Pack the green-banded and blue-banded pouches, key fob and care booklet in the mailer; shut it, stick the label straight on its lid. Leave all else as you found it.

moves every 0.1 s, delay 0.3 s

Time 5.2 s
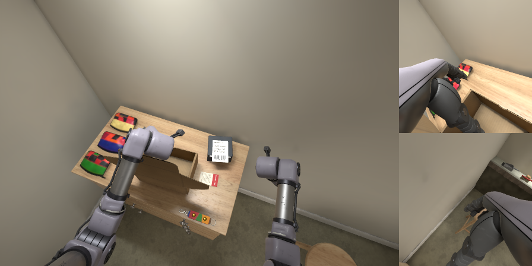C559 R582706318494598519598509482096t515488623i526605624m505606625r484606622l460602603e548643232 L458674344505599514568507427096t515512623i526395624m505394625r484394622l460398603e429652252

hold
L504487504502500500500
L510468509506499500500
L514452513509499499500
L515448512510499499500
L512448510509498499500
L511448507509498498500
L508459505507498498500
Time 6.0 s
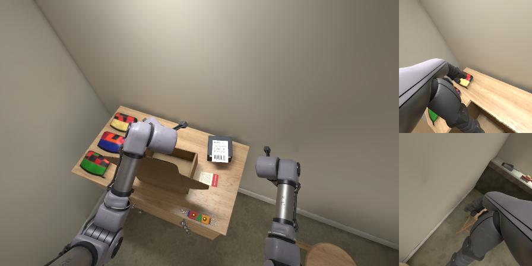C559 R582706318494598519598509482096t515488623i526605624m505606625r484606622l460602603e548643232 L462660348505597523569513428096t515512623i526395624m505394625r484394622l460398603e434651255

L504481502
hold
L500501500
hold
L507495507505502499500
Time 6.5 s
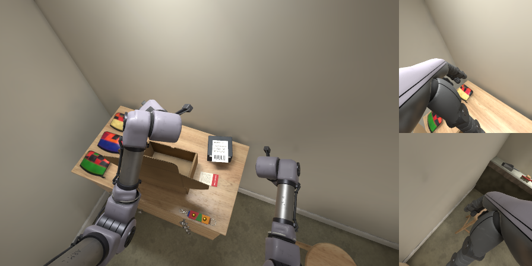C559 R582706318494598519598509482096t515488623i526605624m505606625r484606622l460602603e548643232 L467641351507594534571519432096t515512623i526395624m505394625r484394622l460398603e442648261

L517487517512505498500
L525481523516507497500
L526479523518507497500
L525477522519506496500
L523476520519505496500
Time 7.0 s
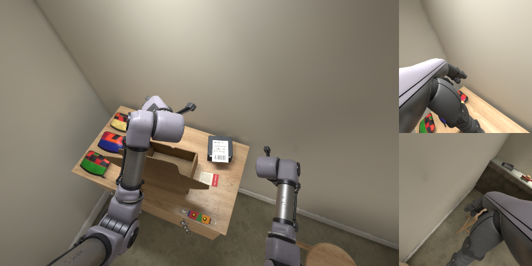C559 R582706318494598519598509482096t515488623i526605624m505606625r484606622l460602603e548643232 L471637356510590543568525431096t515512623i526395624m505394625r484394622l460398603e445648261

L517480515515504497500
hold
hold
L500500500
hold
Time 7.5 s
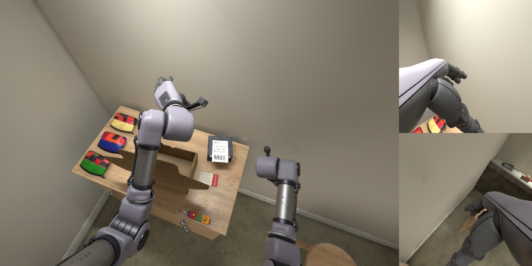C559 R582706318494598519598509482096t515488623i526605624m505606625r484606622l460602603e548643232 L483626366520573565564541435096t515512623i526395624m505394625r484394622l460398603e452648260

L499499501501500500500
L496497502503499500500
L492492504507496499500
L487485506512494499500
L483478507517493499500
L479471507521492499500
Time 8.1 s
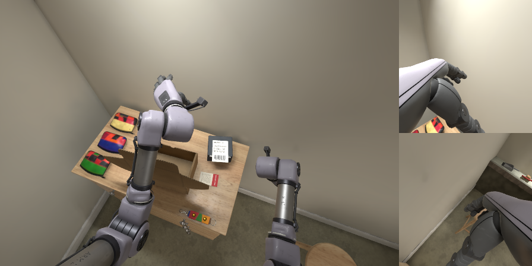C559 R582706318494598519598509482096t515488623i526605624m505606625r484606622l460602603e548643232 L482625367519571568564543437096t515512623i526395624m505394625r484394622l460398603e452648260

L478465505525492500500
L478458501530494501500
L481454495533497502500
L486450488535501504500
L494451483534505508500
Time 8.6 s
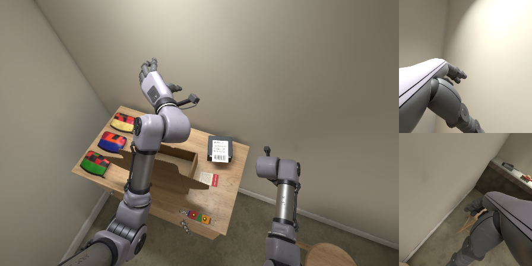C559 R582706318494598519598509482096t515488623i526605624m505606625r484606622l460602603e548643232 L470607371509537592572562468096t515512623i526395624m505394625r484394622l460398603e449650257

L503453477533510512500
L513462473529515515500
L521472472523518517500
L527484472517520520500
L529496474510521522500e493504488
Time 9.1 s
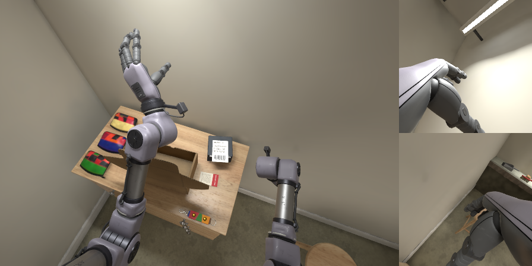C559 R582706318494598519598509482096t515488623i526605624m505606625r484606622l460602603e548643232 L468583363518487597561579500096t515512623i526395624m505394625r484394622l460398603e446652253

L528509478502520524500
L524519482495518524500
L518527487489515522500
L511533491485511521500
L504536494482507519500
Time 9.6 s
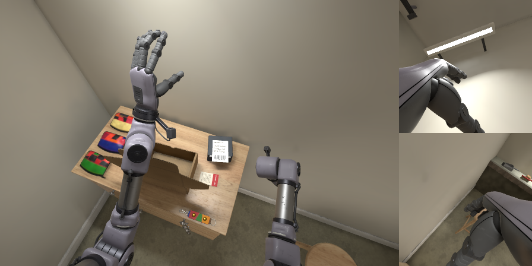C559 R581706318494598519598509482096t515488623i526605624m505606625r484606622l460602603e548643232 L484580349557484581527596500096t515512623i526395624m505394625r484394622l460398603e442654246

L498535496481503515500
L493532498481499512500
L490528499483497510500
L488523499485496508500
L489518499489496506500
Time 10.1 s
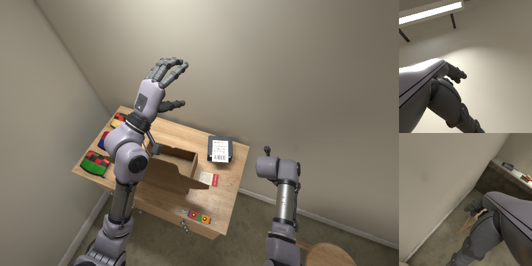C559 R582706318494598519598509482096t515488623i526605624m505606625r484606622l460602603e548643232 L487600345566531569491594466096t515512623i526395624m505394625r484394622l460398603e437655241

L492513499492496504500
L495507499495498502500
hold
hold
hold
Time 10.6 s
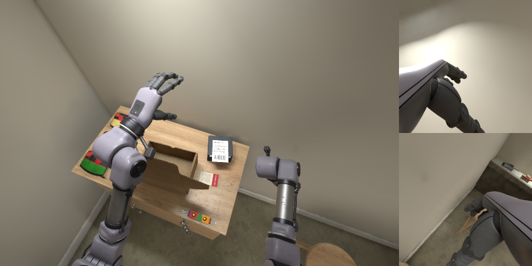C559 R582706318494598519598509482096t515488623i526605624m505606625r484606622l460602603e548643232 L482610345558549565485585449096t515512623i526395624m505394625r484394622l460398603e435656239

hold
hold
R502500500501500499500
R506500500503500497500
R512501501505500493500
R517501501507499489500
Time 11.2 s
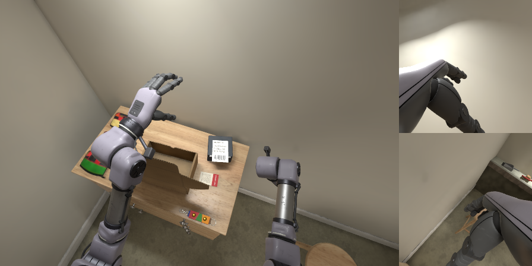C559 R582706318494598519598509482096t515488623i526605624m505606625r484606622l460602603e548643232 L482610344558550564485584448096t515512623i526395624m505394625r484394622l460398603e435656239

R522498501510498486500
R526495501513497483500 L500501500
R527492501516495481500
R524489501517492479500
R519485500518489478500
